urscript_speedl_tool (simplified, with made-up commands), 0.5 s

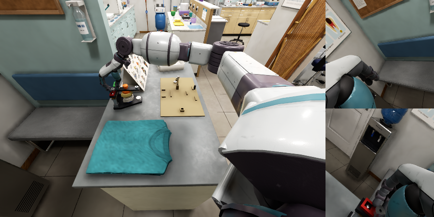R -291 432 592, -4 100 0, -98 -4 -18, 13, tips 20 41 152, 34 74 154, 9 75 154. L -563 105 208, 0 100 0, 73 0 -68, 119, tips 22 14 152, 30 -130 154, 6 -130 154. Base. Head -47 45. Camera 571, 0 71 70, 100 0 0

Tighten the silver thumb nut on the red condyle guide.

right: speedl(in_tool([0.000, 0.000, -0.001, -0.01, -0.01, 0.23]), a=5)
right: rq_move(255)
right: set_thumb([0.000, 0.000, 0.000])
right: set_index([0.000, 0.000, 0.000])
right: set_middle([0.000, 0.000, 0.000])
left: speedl(in_tool([0.000, 0.000, 0.000, 0.00, 0.00, 0.00]), a=5)
left: rq_move(0)
left: set_thumb([0.000, 0.000, 0.000])
left: set_index([0.000, 0.000, 0.000])
left: set_middle([0.000, 0.000, 0.000])
set_base([0.000, 0.000, 0.000])
set_head([0.00, 0.00])
